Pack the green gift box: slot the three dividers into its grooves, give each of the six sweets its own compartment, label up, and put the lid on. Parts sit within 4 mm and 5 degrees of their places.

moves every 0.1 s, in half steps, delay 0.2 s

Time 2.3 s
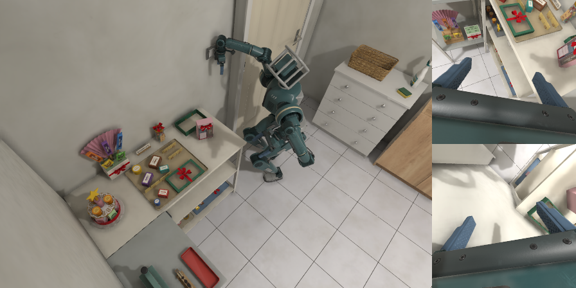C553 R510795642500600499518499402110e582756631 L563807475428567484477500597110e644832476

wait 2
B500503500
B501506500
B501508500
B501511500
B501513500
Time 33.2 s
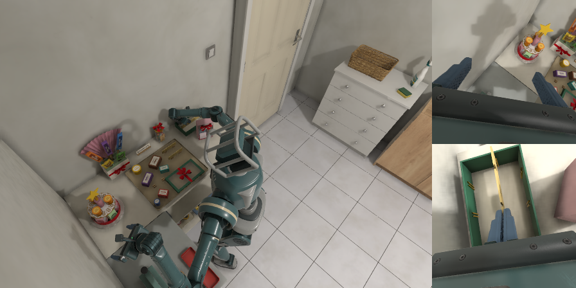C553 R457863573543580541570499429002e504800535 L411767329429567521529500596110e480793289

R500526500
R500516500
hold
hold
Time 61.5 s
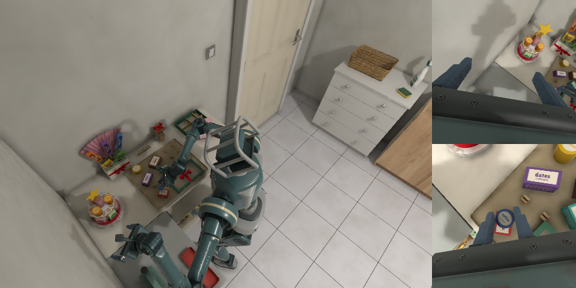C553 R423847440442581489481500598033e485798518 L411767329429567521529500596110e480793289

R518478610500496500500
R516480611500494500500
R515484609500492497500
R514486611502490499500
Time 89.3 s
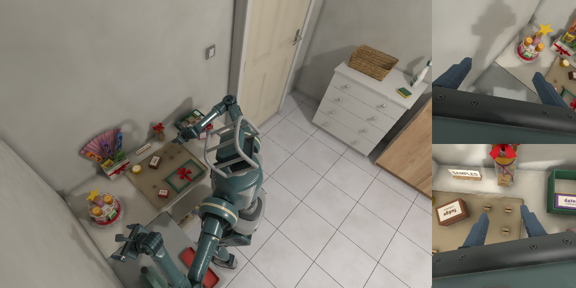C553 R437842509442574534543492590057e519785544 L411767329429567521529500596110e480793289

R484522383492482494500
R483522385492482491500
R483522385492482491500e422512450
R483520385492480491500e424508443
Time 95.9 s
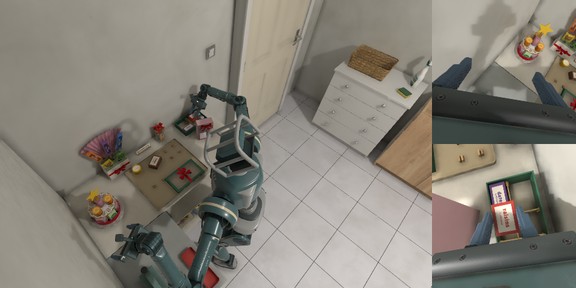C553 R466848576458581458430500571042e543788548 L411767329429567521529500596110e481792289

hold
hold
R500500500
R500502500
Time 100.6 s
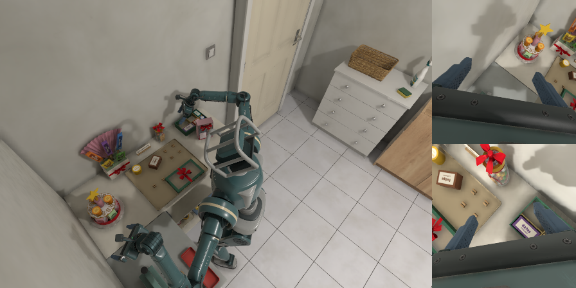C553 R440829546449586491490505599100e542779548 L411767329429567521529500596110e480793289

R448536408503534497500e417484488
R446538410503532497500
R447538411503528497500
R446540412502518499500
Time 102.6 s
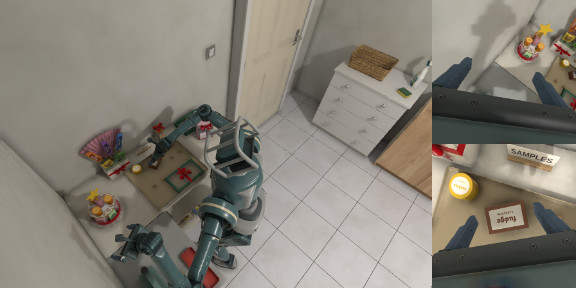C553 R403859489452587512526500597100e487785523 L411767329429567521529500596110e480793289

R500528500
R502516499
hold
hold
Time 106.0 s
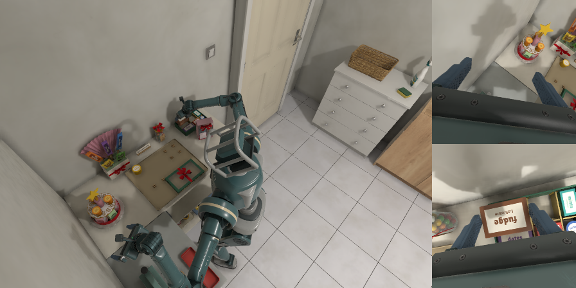C553 R443851575466587535571500570085e533781547 L411767329429567521529500596110e480793289

hold
hold
hold
R497510500
R496520498
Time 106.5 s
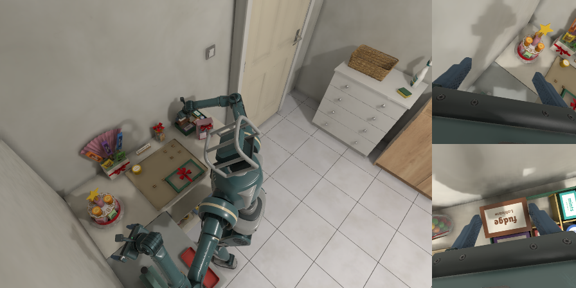C553 R443851576466587536571499570085e533782547 L411767329429567521529500596110e480793289

R499528498
R502528499
R502526499498500501500
R503524500495500504500
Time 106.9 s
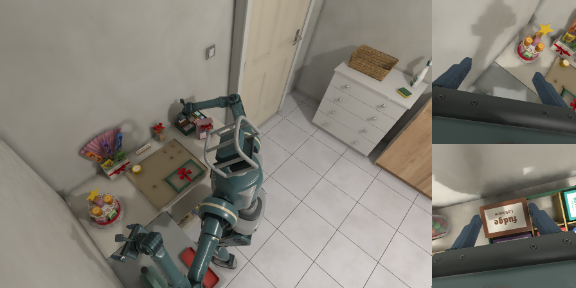C553 R443857575466587536571500570085e532783547 L411767329429567521529500596110e480793289

R503520503494500508500
R504518502494500508500
R504516502494500508500
R504514502494500508500
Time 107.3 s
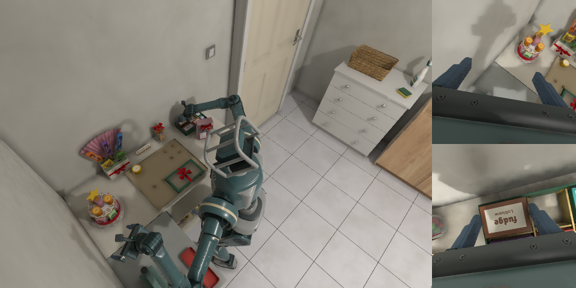C553 R444861576462587532571505570085e533785547 L411767329429567521529500596110e480793289

hold
R500502500
hold
hold
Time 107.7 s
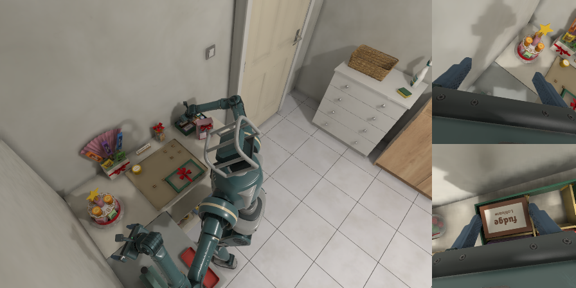C553 R444863576459586530571510570085e534786547 L411767329429567521529500596110e480793289

R500500500500500500504
hold
hold
hold
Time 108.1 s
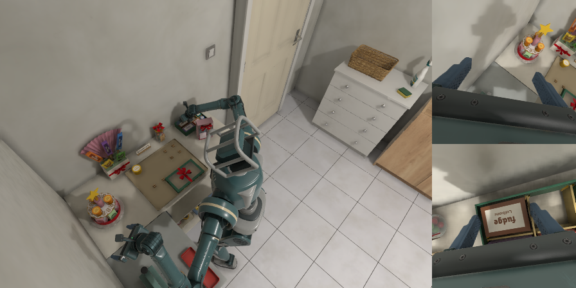C553 R444863576459586530571510570089e534786547 L411767329429567521529500596110e480793289

R502486499
R502468499
R499448496
R500434490499500498483e514476501 Le500498500
R491418471500498500500e511474501
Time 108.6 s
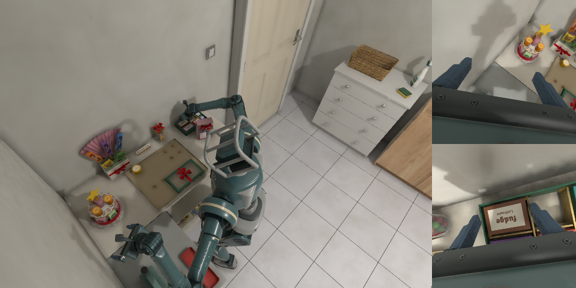C553 R444855575459586530571510570089e536784547 L411767329429567521529500596110e480793289

R486414449503496500500e513476500
R480426428507490502500e507478499
R473446411511484507500
R466468399513482510500
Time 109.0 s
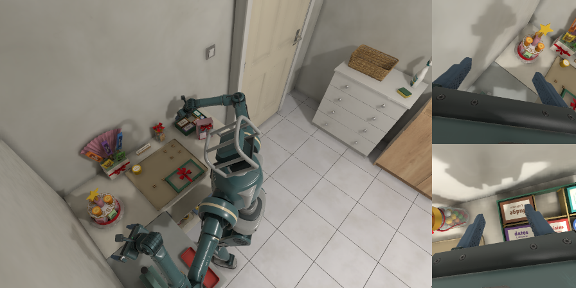C553 R441839563456585530567508574072e538779547 L411768329429567521529500596110e481793289

R460484395513482510500
R457498395512482508500
R455508395509482505500e440494490
R451516397507482502500e432492486
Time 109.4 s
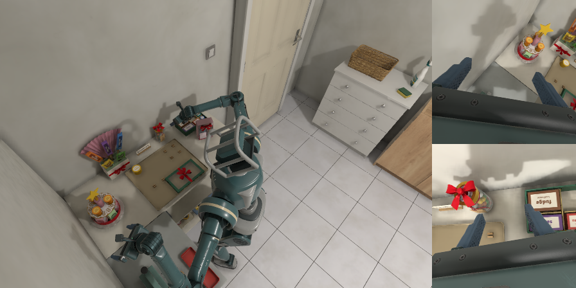C553 R432836541447578532556505583072e533778547 L411767329429567521529500596110e481792289

R448520400504482499500e425496482
R447524401505482496500e416502474
R444524404503482497500e418506469
R441526406503486500500e413510460
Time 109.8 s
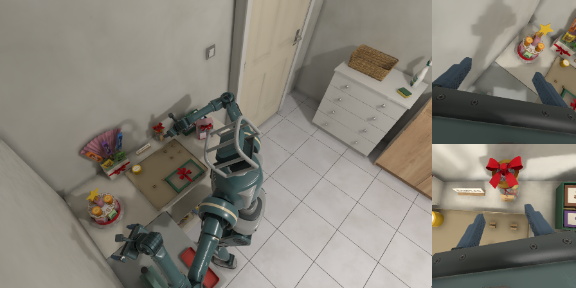C553 R423839522444578528546501589072e517778543 L411768329429567521528500596110e481793289

R438526409503490500500e412512453
R435526411e414512446
R431526417e414516436
R428524419e420520431
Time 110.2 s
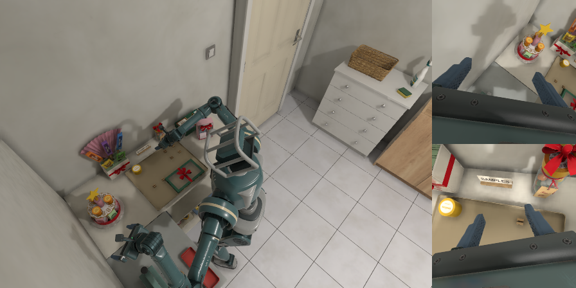C553 R409845503442577525540499592072e498780532 L411768329429567521529500596110e481793289

R423522423e425522425
R418520425e430524415
R416518430e437526412
R422514440e446526412
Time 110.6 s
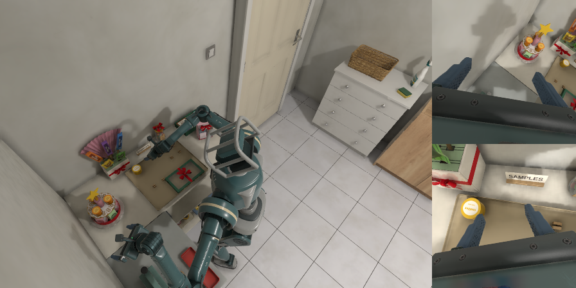C553 R391851484442578525540499592072e481785516 L411767329429567521528500596110e480792289

R429510452500498503500e457522419
R445506468
R463506481
R482504494
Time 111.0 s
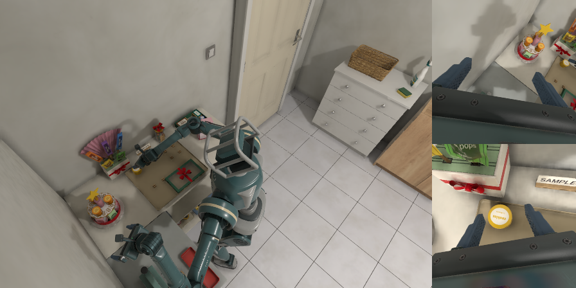C553 R378853475442577525539500592072e472789499 L411767329429567521528500596110e481792289

hold
hold
hold
R498516501
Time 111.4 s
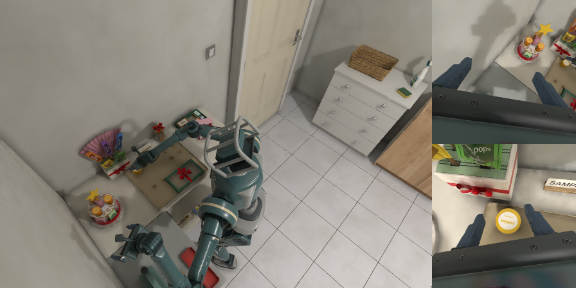C553 R376853474441577525539500592072e471790496 L411767329429567521529500596110e481792289

R498530501
R500538500
R500536500
R501534502
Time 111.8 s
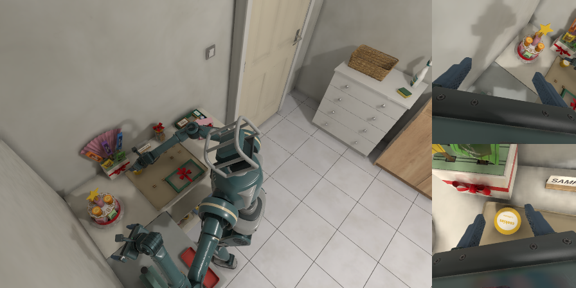C553 R376858474441577525539500592072e471793495 L411767329429567521529500596110e481792289

R501528502
R500518500
hold
hold
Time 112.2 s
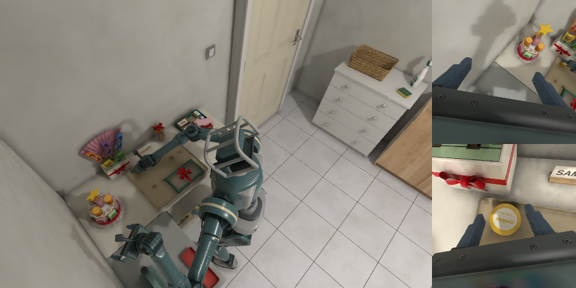C553 R376864475441577525539500592072e471797494 L411767329429567521529500596110e481792289

R500500500500500500483
hold
hold
hold
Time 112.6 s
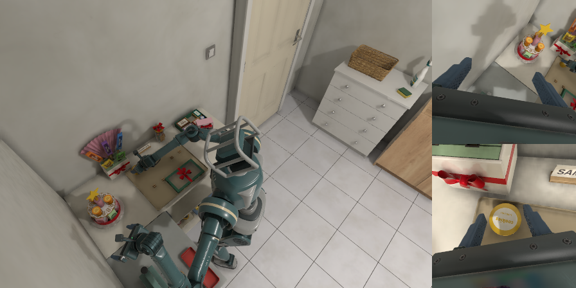C553 R376864475441577525539500592056e471797493 L411767329429567521529500596110e481792289

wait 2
R500486500
R502470499
R507458505
R517456512
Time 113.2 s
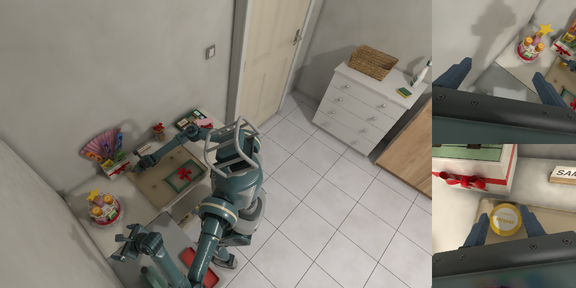C553 R376862474441577525539500592056e471795494 L411768329429567521529500596110e481792289

R542466525
R566476539500496500500
R581482555501492502500
R587482561502490506500e563468598
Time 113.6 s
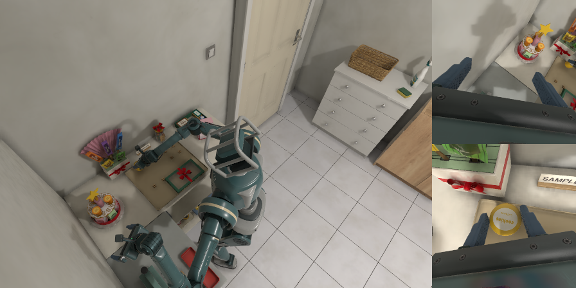C553 R387853481440577524537500593056e476789507 L411768329429567521529500596110e481793289

R585480562504488507500
R583478563504488507500
R580476569502488509500
R577476574502488509500
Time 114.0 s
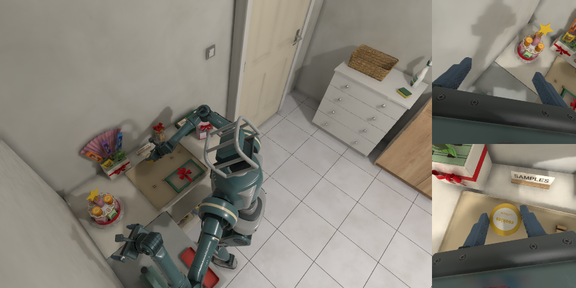C553 R402849492435573521530500595056e491783527 L411768329429567521529500596110e480793289

R571474576502486509500e605486564
R565470579501486504500e606476553
R562470584500488500500
R557470588500488497500
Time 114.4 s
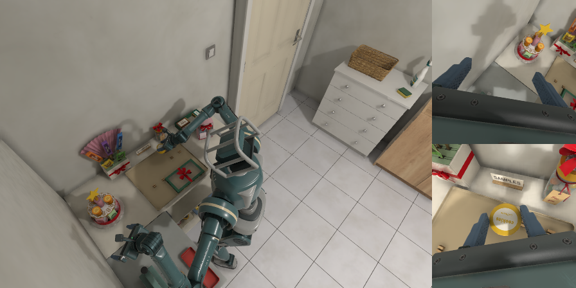C553 R419842510429569514520500598056e513780541 L411767329429567521529500596110e481792289

R551472590499488493500
R544472594500488490500
R538476599500488490500
R534480601500488490500
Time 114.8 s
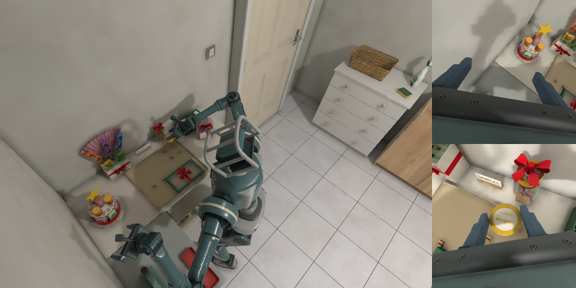C553 R429837530432573508511500599056e534777547 L411768329429567521529500596110e481792289

R534488601500488490500
R534496601501488492500
R534504604502492496500
R537514602502494499500
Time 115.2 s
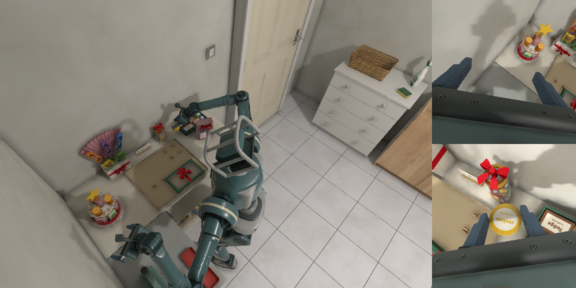C553 R436834549436576502504501600056e545778548 L411768329429567521529500596110e481792289

R542522598
R545530595
R548538590
R550542583
